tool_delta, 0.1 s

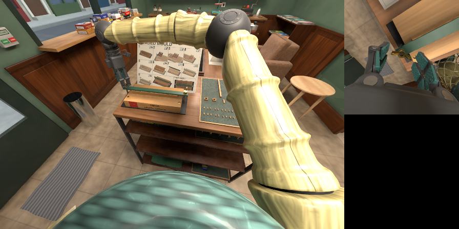R -281 363 587, 0 100 0, 58 0 -81, 68. Camera 492, 0 74 67, 100 0 0

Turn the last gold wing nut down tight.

R500500501500500449460
